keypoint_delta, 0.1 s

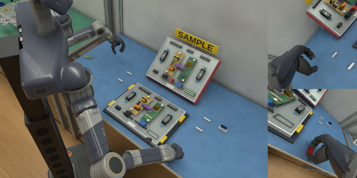R 194 1152 606, 0 100 0, 69 0 73, 28, tips 15 26 125, 24 70 125, 6 69 125, -10 40 66, -21 39 60. L -96 1025 1304, 0 100 0, -85 0 -53, 30, tips 15 -25 125, 23 -69 125, 7 -69 126, -10 -40 66, -21 -39 59. Base. Camera 1978, 1 73 68, 100 -1 0

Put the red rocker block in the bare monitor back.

R500500500506500506494500494t500505500i500496501m500495500r500500499l500501499 L500500500496500498504500502t500500500i500500500m500500500r500500500l500500500 B500500500
